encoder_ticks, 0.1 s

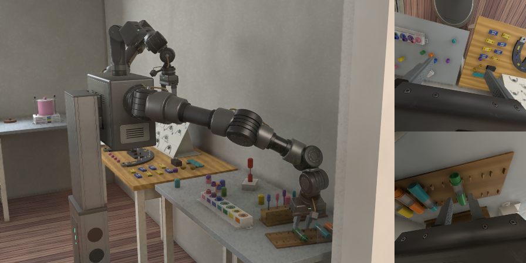R joints 80 56 -123 42 -50 48 12, 502 -613 54, 9 38 -92, -97 24 0, 33. L joints 137 28 -94 138 -69 41 -154, 331 159 422, 0 0 -100, 0 100 0, 110. Torso joints 845. Base. Camera -492 -1811 734, 43 88 -21, 90 -44 -2
2954,2688,651,2526,1477,2590,2186,33,3604,2366,980,3613,1266,2510,298,110,845,0,0,2048

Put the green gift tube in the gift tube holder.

2953,2688,653,2526,1478,2587,2187,33,3604,2366,980,3613,1266,2510,298,110,845,0,0,2048
